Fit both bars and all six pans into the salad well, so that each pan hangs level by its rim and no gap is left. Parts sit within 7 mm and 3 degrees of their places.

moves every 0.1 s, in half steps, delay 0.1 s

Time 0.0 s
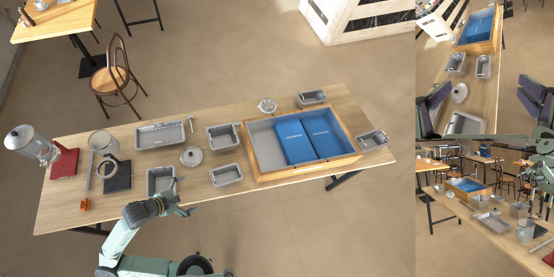C561 R465719311560566545531533411120e383747246

hold
B502502500
B507506501
B513512502
B520518503
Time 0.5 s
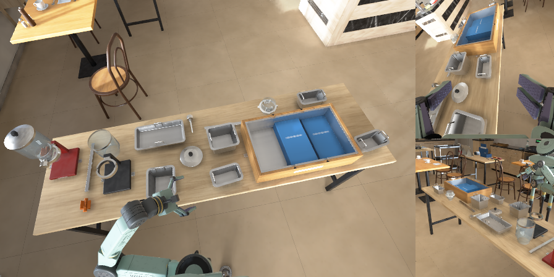C561 R463719313559566546531533411120e382747247

B526524504
B532529504
B536534505
B540537506
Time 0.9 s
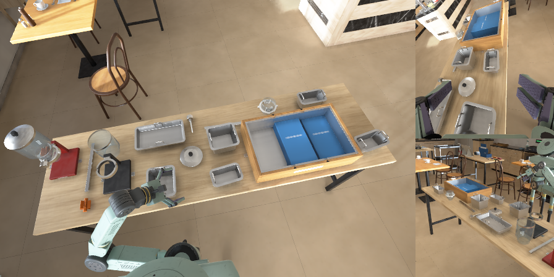C561 R449719323559566546532533411120e370747255

B542539506
B545541506
B545541506
B545542506
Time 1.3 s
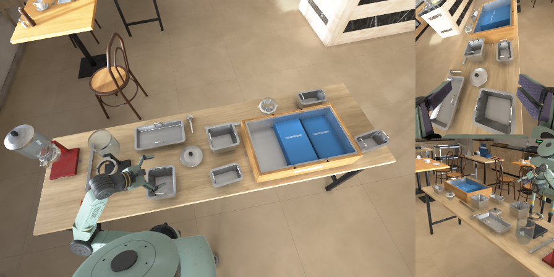C561 R427719339558566547534533412120e350747269

B543540506
B541538506
B538535506
B534531505
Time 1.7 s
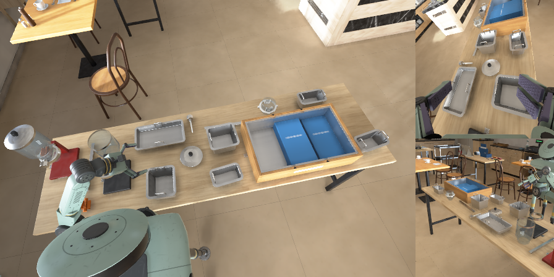C561 R405719355557566548535533412120e329747283

B529527504
B524522503
B518517502
B511510502
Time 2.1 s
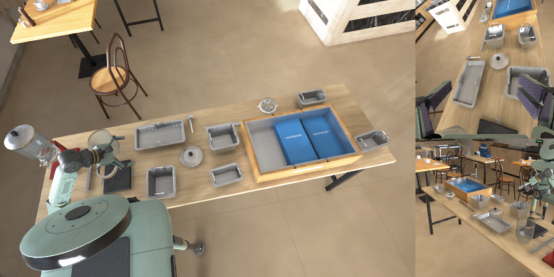C561 R390719364557566549536533413120e314747293

hold
hold
hold
hold
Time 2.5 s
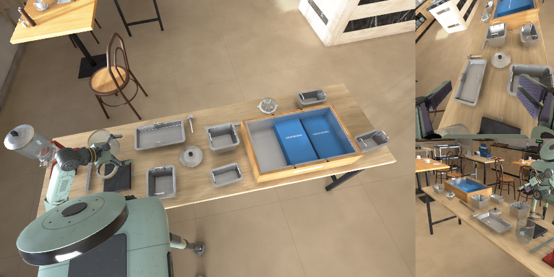C561 R388719366557566549536533413120e311747295

hold
Re498488480
Re503462446
Re506446417
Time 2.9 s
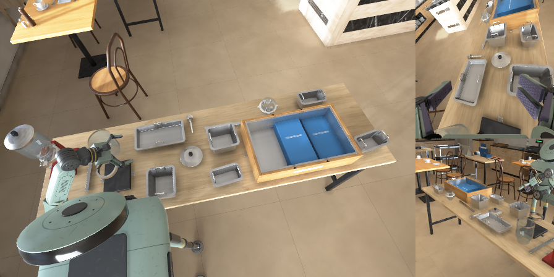C561 R388719366557566549536533413120e311746293

Re513440418
Re520436420
Re524440425
Re531436426
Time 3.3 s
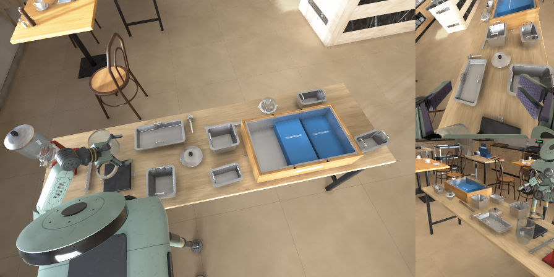C561 R388719366556567549536533413120e313733276

Re534436434
Re525458459
hold
hold
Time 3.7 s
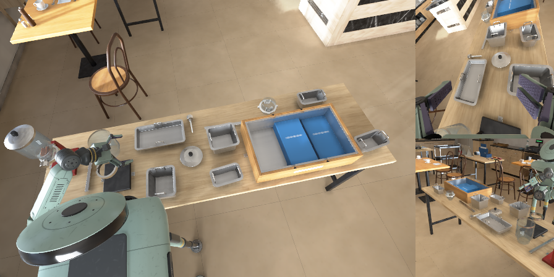C561 R388719366556566549536533413120e320721263

hold
hold
R508502506500500500460
R516504515499502499460
R527508527496504498460
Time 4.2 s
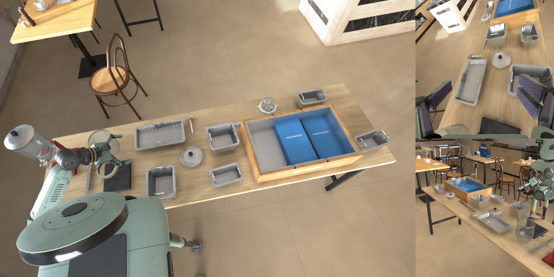C561 R389719366557566549537533413120e320720264

R539510540496504498460
R554514554496504498460e498456561
R563518564494504497460e503450575
R572520570494506497460e502456595
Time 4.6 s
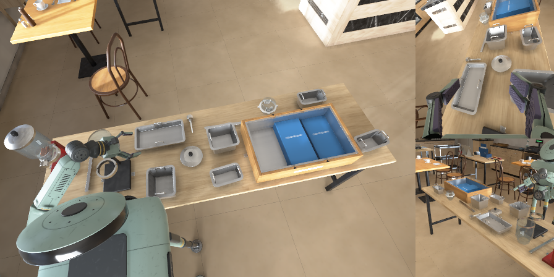C561 R397721374559567545534530411093e319714274

R573522569496506496460e497484613
R579522566495508494460e495508631
R580524565493508495468e506508629
R582526564494506497500e516510625
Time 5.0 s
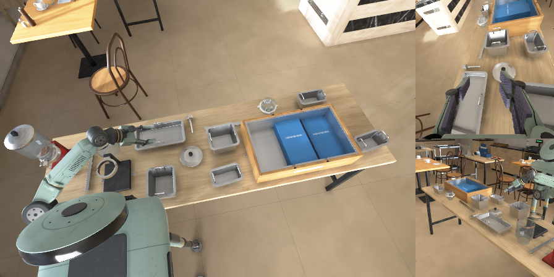C561 R413726389563567538530524408056e318709299

R583528562494506497500e526504615
R581530559495506494500e533504605
R582532558495506494500e536522608
R582534558494508497500e543526607
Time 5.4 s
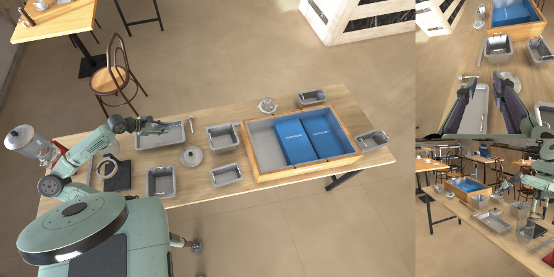C561 R431732403567567531525518405033e324710325

R584538557493508495500
R582540555495506494500
R581542554496506496500
R582546552493508495500
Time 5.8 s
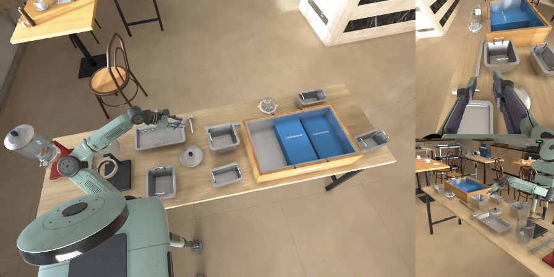C561 R448740415571567523520513403033e334715346

R581548551493508495500
R581550551493508495500
R578552551495508494500
R575552550495508494500
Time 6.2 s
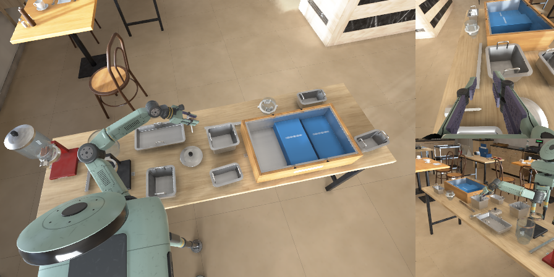C561 R466750426574566514513507401033e348722363

R574552549494508497500
R566544546494506497500
R555538540497504497500
R542530532497502497500
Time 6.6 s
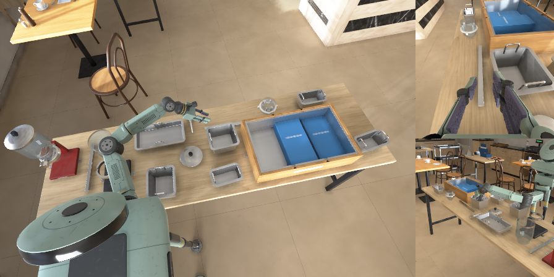C561 R481761436576564506507502400033e364732375

R530522524499502499500
R516512515
R507506507
R503502503
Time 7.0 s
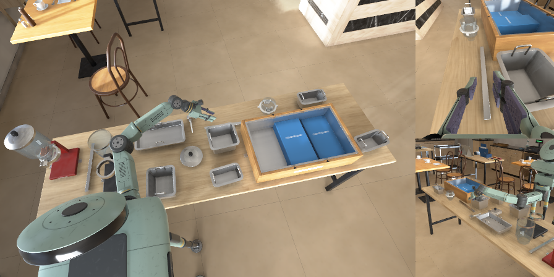C561 R488765441577563504505500400033e373736379

R501500501499500499500
hold
hold
hold
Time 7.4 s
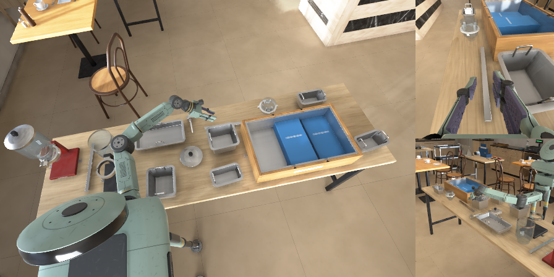C561 R489766441578563503505500400033e374737379

R508508500
R521518502
R538534506501500501500
R551546508
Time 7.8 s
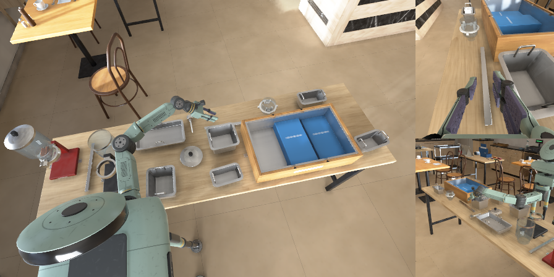C561 R492768442578563504505500400033e375737380

R556550506
R556552503
R552548501501500499500
R548544500
